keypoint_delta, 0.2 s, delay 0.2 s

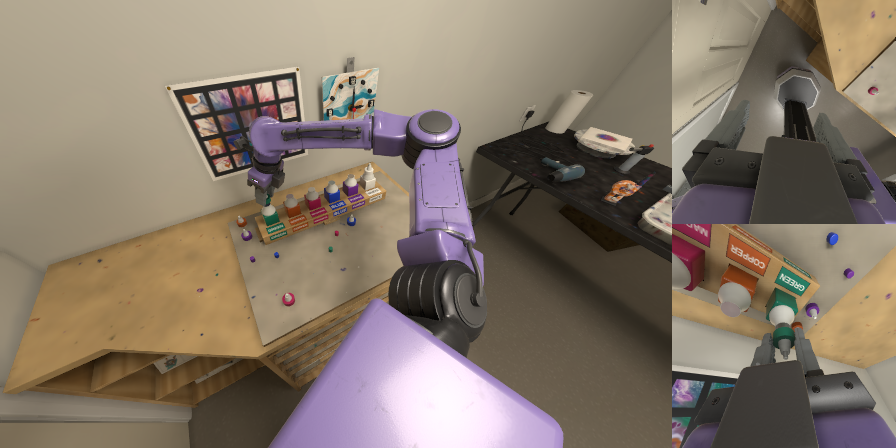R -209 441 498, -29 95 12, -37 0 -93, 31. L -368 249 -46, 0 100 0, 62 0 79, 94. Base. Head -52 48. Camera 1478, 0 75 66, 100 0 0

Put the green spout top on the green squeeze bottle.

R498500501488500472512500529 L500500500
